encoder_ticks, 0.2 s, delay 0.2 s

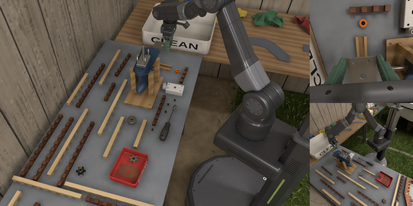R joints 9 51 65 0 65 148, 648 -162 168, 0 0 -100, -39 92 0, 58. Torso joints 439. Base. Camera -104 866 1115, 43 -52 -74, -77 -64 0
2152,2623,2786,2046,2783,3733,58,439,0,0,2048

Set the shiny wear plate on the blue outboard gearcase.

2110,2538,2735,2046,2918,3541,48,439,0,0,2048
